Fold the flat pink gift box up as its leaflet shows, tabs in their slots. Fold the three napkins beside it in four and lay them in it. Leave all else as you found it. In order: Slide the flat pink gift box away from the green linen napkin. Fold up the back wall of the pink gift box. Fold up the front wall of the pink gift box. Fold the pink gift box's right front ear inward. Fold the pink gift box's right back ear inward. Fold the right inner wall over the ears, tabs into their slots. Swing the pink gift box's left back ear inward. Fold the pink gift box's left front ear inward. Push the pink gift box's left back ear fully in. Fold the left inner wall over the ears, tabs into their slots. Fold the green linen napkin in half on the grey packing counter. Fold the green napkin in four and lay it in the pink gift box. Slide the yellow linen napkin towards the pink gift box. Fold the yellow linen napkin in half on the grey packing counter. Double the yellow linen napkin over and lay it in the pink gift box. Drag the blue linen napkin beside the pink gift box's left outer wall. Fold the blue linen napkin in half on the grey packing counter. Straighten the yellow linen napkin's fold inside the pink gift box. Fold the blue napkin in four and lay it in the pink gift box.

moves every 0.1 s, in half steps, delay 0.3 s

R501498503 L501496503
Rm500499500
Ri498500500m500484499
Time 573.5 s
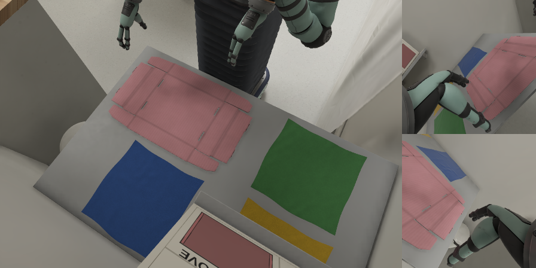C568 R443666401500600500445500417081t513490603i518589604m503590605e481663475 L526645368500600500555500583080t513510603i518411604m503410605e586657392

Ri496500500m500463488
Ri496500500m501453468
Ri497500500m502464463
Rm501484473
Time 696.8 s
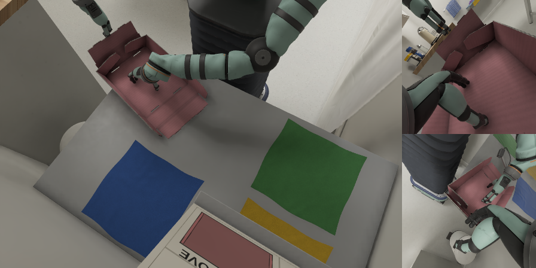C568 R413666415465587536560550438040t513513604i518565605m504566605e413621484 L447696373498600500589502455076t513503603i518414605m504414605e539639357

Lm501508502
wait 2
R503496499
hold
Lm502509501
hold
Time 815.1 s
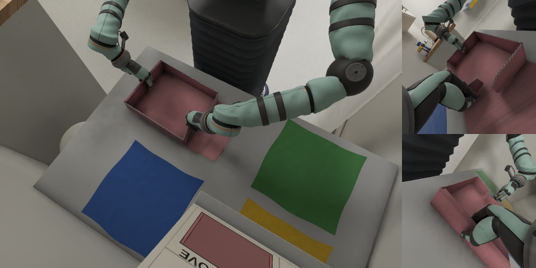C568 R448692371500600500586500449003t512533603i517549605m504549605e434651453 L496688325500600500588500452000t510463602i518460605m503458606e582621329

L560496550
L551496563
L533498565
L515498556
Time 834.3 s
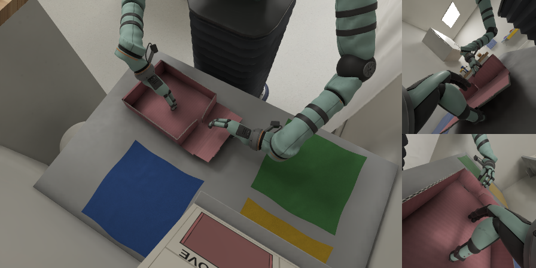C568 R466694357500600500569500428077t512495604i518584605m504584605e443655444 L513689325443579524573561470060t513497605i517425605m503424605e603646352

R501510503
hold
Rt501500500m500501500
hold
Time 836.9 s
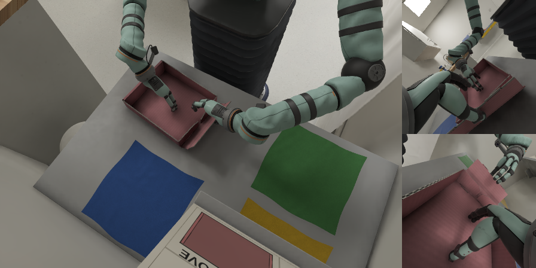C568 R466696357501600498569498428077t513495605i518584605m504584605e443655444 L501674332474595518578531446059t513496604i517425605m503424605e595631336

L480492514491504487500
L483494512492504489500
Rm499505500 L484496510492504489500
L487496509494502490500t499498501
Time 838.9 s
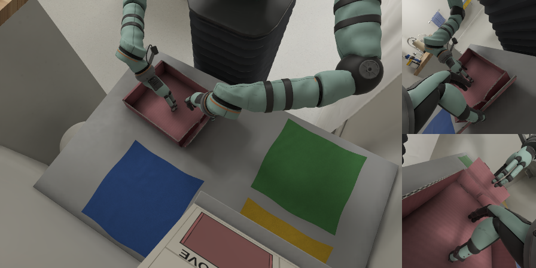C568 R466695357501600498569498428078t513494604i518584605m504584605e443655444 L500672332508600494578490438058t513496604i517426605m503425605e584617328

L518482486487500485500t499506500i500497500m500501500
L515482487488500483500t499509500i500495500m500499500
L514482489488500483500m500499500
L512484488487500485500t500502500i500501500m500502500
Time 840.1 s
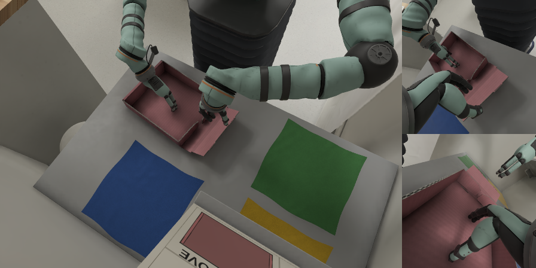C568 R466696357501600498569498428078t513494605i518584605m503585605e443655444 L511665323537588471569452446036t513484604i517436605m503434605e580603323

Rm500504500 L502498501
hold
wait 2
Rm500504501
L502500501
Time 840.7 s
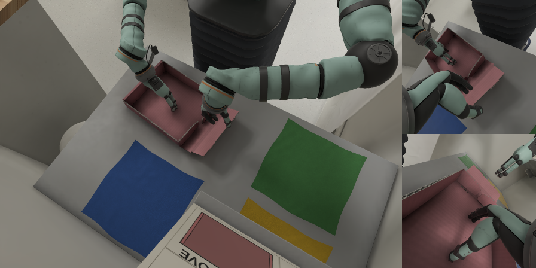C568 R466696357501600499569498428078t513494605i518584605m503585605e443655444 L512666322539587469568450446039t513487604i517435605m503434605e580603323

hold
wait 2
L506502496505500504500
L512506490507500508500
L515506487510500512500
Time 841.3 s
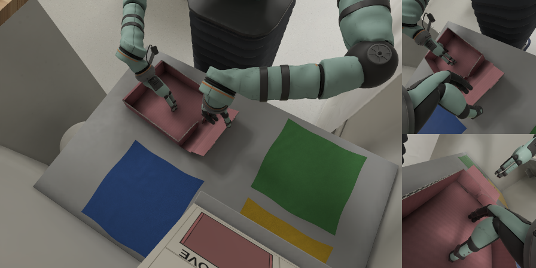C568 R466696357501600498569498428078t513494605i518584605m504585605e443655444 L512666322539587469568450446039t513487604i517435605m503434605e580603323

L518508486511500514500
L520512486510500516500
L520512486512500517500
L519514485514500518500
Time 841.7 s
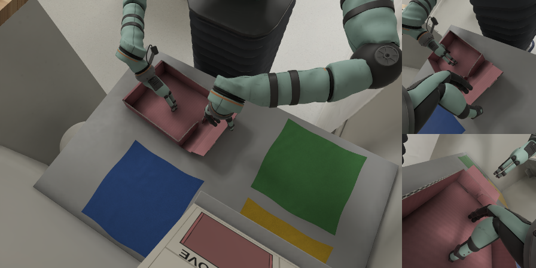C568 R466696357501600498569498428078t513494605i518584605m504585605e443655444 L515668320532592475572460443039t513487604i517435605m503434605e586606324

L518516486515500519500
L517516488515500519500
L514518489515500519500
L514520489515500519500
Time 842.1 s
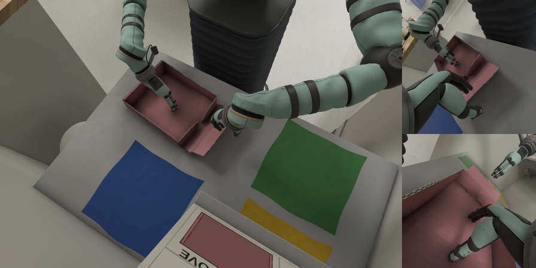C568 R466696357501600498569498428078t513494605i518584605m504584605e443655444 L518672317519597485576476440039t513487604i517435605m503434605e594610327

L512520490514500520500
L511520492514500520500
L510520494515500519500
Rm499504501 L509520495514500518500
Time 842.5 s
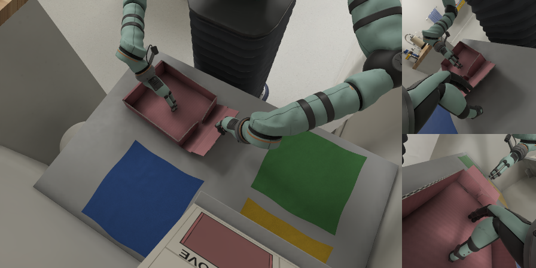C568 R466696357501600498569498428078t513494605i518584605m504584605e443655444 L521677315504600497578495438039t513487604i517435605m503434605e599616330

L506520496512500517500
L504518497513500515500
L501518498512500512500
L499520502510500512500
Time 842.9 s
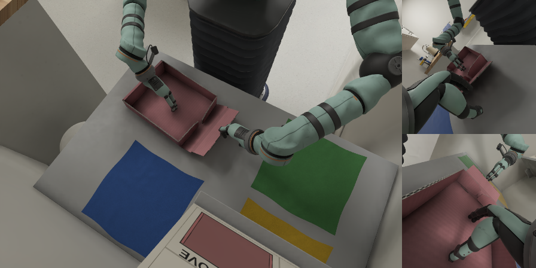C568 R466695357501600498569498428078t513494605i518584605m503584605e443655444 L522682314490599508578513438039t513487604i517435605m503434605e600623333

L496516505506500510500
L495504506
Rm500505500 L495496506498500499500
L492492507496500494500
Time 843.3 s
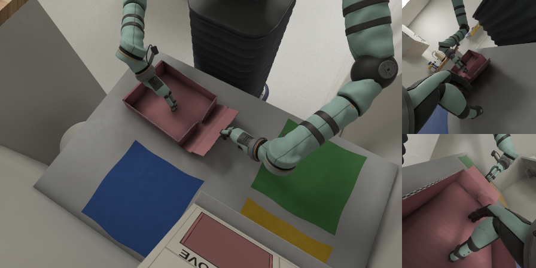C568 R466695357501600498569498428078t513494605i518584605m503584606e443655444 L522686314480597515576525440038t513487604i517435605m503436605e598627335

L490488506495500493500m500496501
L489488508495500493500m500494501
L488486510495500493500m500493502
L488486510495500493500m500492502
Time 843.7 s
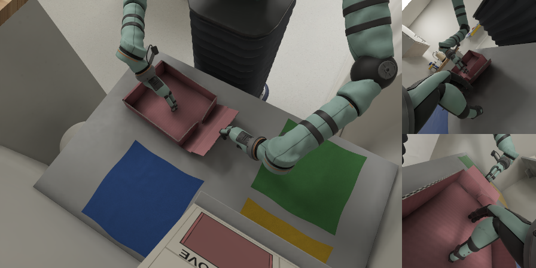C568 R466695357501600498569498428078t513494605i518584605m503584605e443655444 L521684315482597513577522440037t513487604i517435605m504438604e599626335

Rt500501500m500506500 L488486510495500491500m500491502
L488486512494500490500
L487488514492500489500m500491501
R499508502 L485486513491502487500m500490501
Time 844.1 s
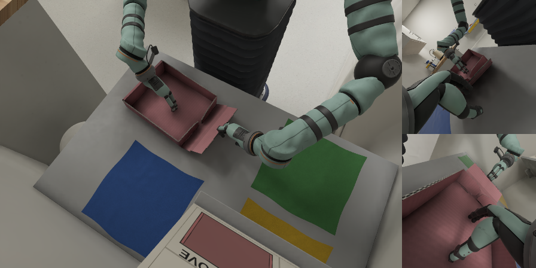C568 R466695357501600498569498428078t513494604i518584605m503584605e443655444 L519681316487599510578517439038t513487604i517435605m504438605e599624334

L485486513489502486500
L484486514488500483500m500489501
L484486514486500482500m499489501
L484488514486500482500m499489501
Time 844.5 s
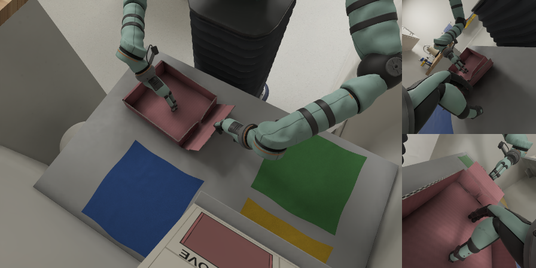C568 R466696357501600498569498428078t513494604i518584605m503584605e443655444 L517678317494600504578507438038t513487604i517435605m504437605e599620332

L484488514487500480500
L484488514487500480500m500489501
L485490513487502480500
L485492513486502482500
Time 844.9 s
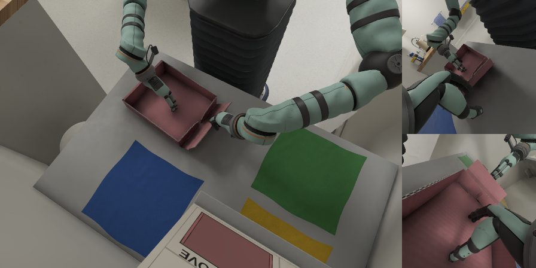C568 R466696357501600498569498428078t513494604i518584605m503584605e443655444 L515674319506600495579492439039t513487604i517435605m503435605e596615329

L484492514486500482500
L485494513488500483500
L487494514488500483500
L488494512489500486500e469480491
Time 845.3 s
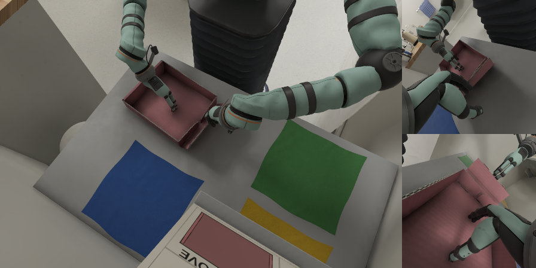C568 R466696357501600499569498428078t513494604i518584605m503585605e443655444 L512671321518597486577477440039t513487604i517435605m503434605e590611326

L488496510489500486500
L488498510491500487500
L490498511490500488500
L491498509492500489500
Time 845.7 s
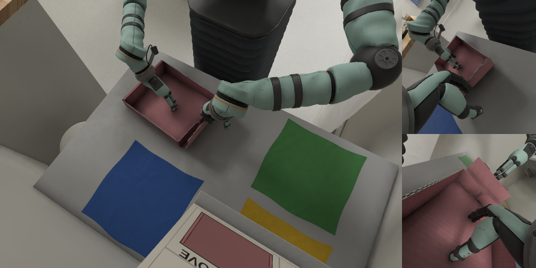C568 R466696357501600499569498428078t513494604i518584605m504585605e443655444 L510669323527594478574466442040t513487604i517435605m504434605e584607325

L491498509494500490500m499492501
Rm500505501 L495500506495500493500m499493501
hold
L502504501499500497500m500494501
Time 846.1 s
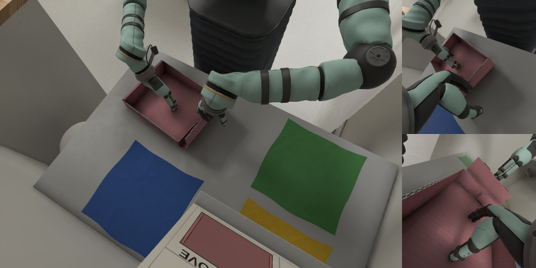C568 R466696357501600499569498428078t513494604i518584605m504585605e443655444 L508668325533591474571458444040t513487604i517435605m503433606e580605324

Lm500495501
L500504500
L496504503497500496500
L495502506496500494500m500495500
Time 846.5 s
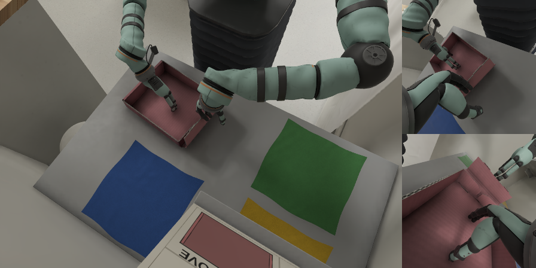C568 R466695357501600498569498428077t513495604i518584605m504585605e443655444 L508668325533590473571457444040t513487604i517435605m503433606e579605324

L492502507496500494500
L489504508496500494500
L488504510496500494500
L488502510495500493500
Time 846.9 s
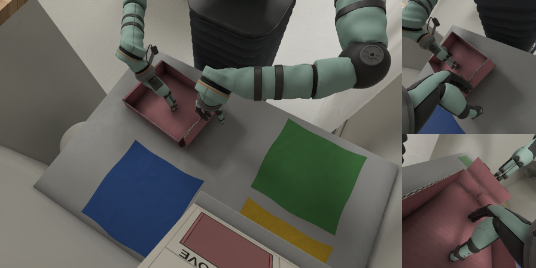C568 R466695357501600498569498428077t513495604i518584605m504585605e443655444 L507668326535589472570455445039t513487604i517435605m503435605e577605324

L488502512495500493500
L488504512495500496500
Rm499504500 L487506514495500496500
L487506514495500493500m501495501
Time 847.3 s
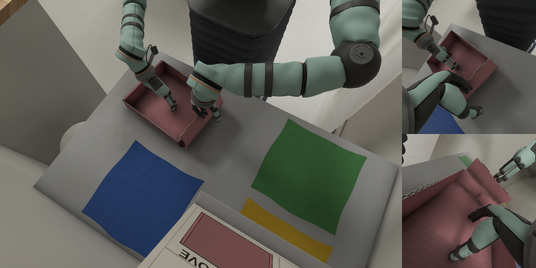C568 R466695357501600498569498428078t513495604i518584605m504585605e443655444 L504668328539587469568450446040t513487604i517435605m503434605e572604324

L486506511m501496501
L488508512495500496500m501497500
L488510512
L488510510497500496500m500499500
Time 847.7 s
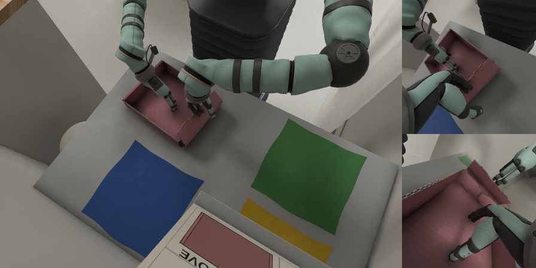C568 R466696357501600498569498428078t513495604i518584605m504585605e443655444 L501669331542585467567447448041t513487604i517435605m503432606e567604325

L490512511m500499500
L491512509
L491512509m500499500
L492512507
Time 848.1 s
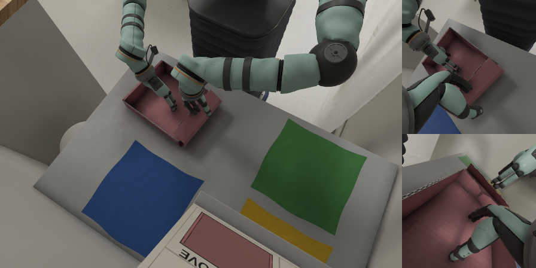C568 R466696357501600499569498428078t513495604i518584605m504585605e443655444 L498672333543583465565444448040t513487604i517435605m504433605e562605326

Rm499503500 L495510506m500499500
Rt501500500 L496510505m500499500
L496510505
L496508503m500499501
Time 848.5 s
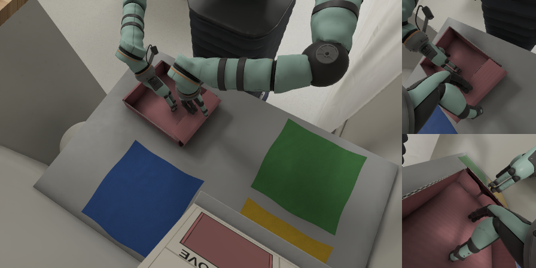C568 R466696357501600499569498428078t513495604i518584605m504585605e443655444 L496674335544583465565444449040t513487604i517435605m503434605e560607327

Rm499503501 L499504502
hold
hold
L503500499503500504500
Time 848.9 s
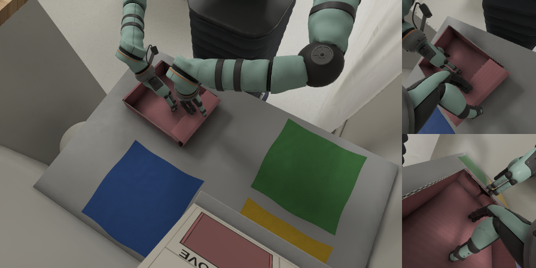C568 R466696357501600499569498428078t513494604i518584605m503585605e443655444 L495676335544583465565444449039t513487604i517435605m503434606e559608327

L503502499505500507500
L504502497507500508500
Rt500500499 L504502497508500511500m501498500
L503504499509500513500
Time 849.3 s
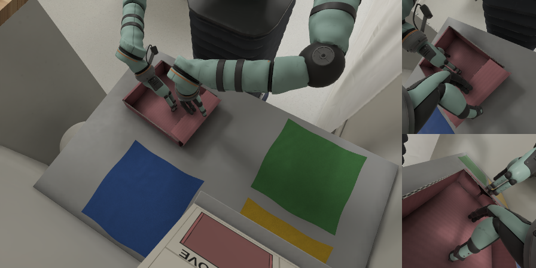C568 R466696357501600499570498428078t513494604i518584605m503585605e443655444 L495676335541585467567447448039t513487604i517435605m503435606e561609327

Rm499502501 L503504499512500512500
Rt500501501 L504504497514500513500m500498500
Rt500503501 L504504497513500515500i501499500
Rt500504501 L504506497512500517500
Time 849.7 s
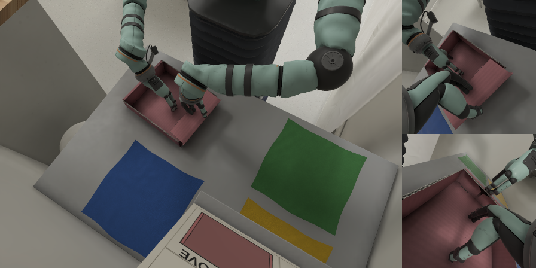C568 R466696357501600498569498428078t513494603i518584605m503585605e443655444 L495677335533590474571457444039t513487604i517435605m504435605e566612327

Rt501505501 L503508499512500517500i501498500
L503508499514500518500
L503506499514500518500i500497500m500498500
L503508499514500518500i500497500
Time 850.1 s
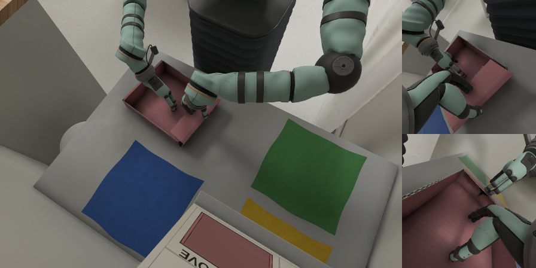C568 R466695357501600498569498428077t513495604i518584605m503585605e443655444 L495679335522596482576472441039t513487604i518436605m504435605e573616328

L501510498514500518500i500497500
L500510500514500518500
L500512500514500518500i500497501m499499500
L500514500513500515500
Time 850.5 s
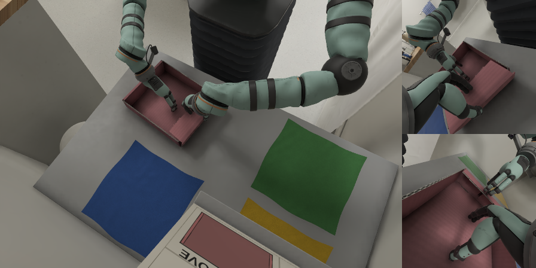C568 R466695357501600499570498428077t513495604i518584605m503585605e443655444 L495681335508599493578489439040t513487604i518435605m504434605e578621330

L499516502511500514500
L499516502510500512500i500499500m500501500
Rm499501501 L499516502507500508500
L499516502i500501500
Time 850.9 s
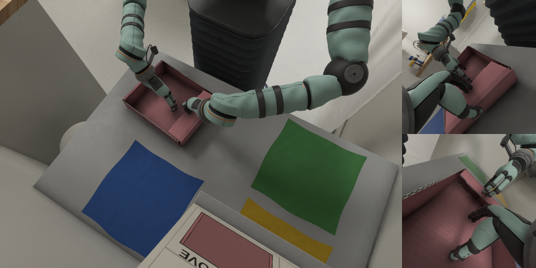C568 R466695357501600499570498428077t513495604i518584605m503585605e443655444 L494684336496600503579505438041t513487604i518433606m503433605e582627333

L499514502498500499500i500502500
L500514500
L501514498497500496500m501499502
L504512497496500494500
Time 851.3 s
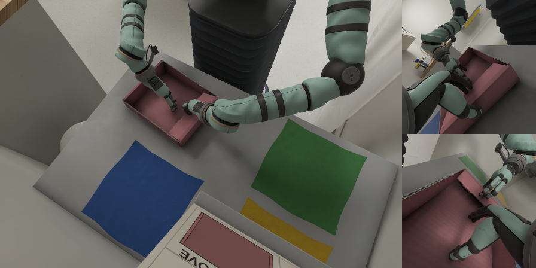C568 R466695357501600499570498428077t513496604i518584605m503585605e443655444 L494687336493600506578509439040t513487604i518433606m503435604e582630334

L504510497495500496500
L504506497
L503504499499500497500i500500499m500502500
hold
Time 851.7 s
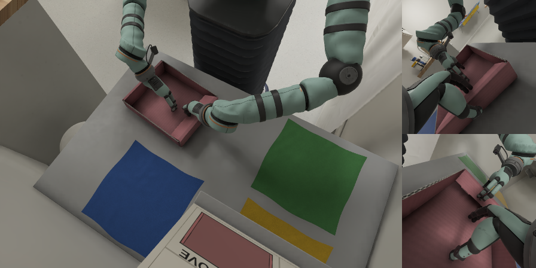C568 R466695357501600499570498428076t513496604i518584605m503585605e443655444 L494689336495600504579506438040t513487604i518434606m504433606e581630334

Rt500503501
Rm500500501
Lt500497500
L502502496499500497500t500495500m500501499
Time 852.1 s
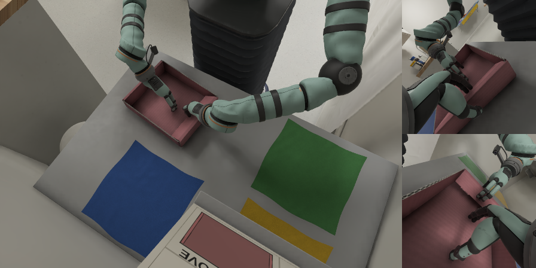C568 R466695357501600499570498428076t513496605i518584605m503585605e443655444 L494689336496600503579506438040t513487604i518434605m504433606e581630334

L501504494497500496500i500500501
L503506495495500496500t500496500
Rm499500500 L503506495495500496500t500496500m499500500
Rm499500500 L503508495495500496500
Rm500499500 L504508497495500496500t500497500
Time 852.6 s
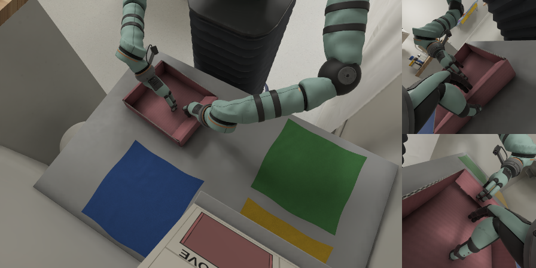C568 R466695357501600499569498428076t513496605i518584605m503585605e443655444 L494690335497600502579503438037t513482604i518433605m504432605e580630334

L503508499t500497500i500501500
Rm500500501 L501508498t500497500
L501508498t500497500
L503508499t500497500i500501500
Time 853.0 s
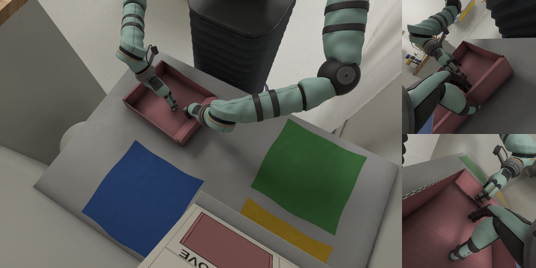C568 R466696357501600499569499428076t513495605i518584605m503585605e443655444 L495691335499600500579501438033t513479604i518433606m503432605e580629334

Lt500497500
L504504497
Rm500499501 Lt500502500
Lt500496499i499505500m500502500
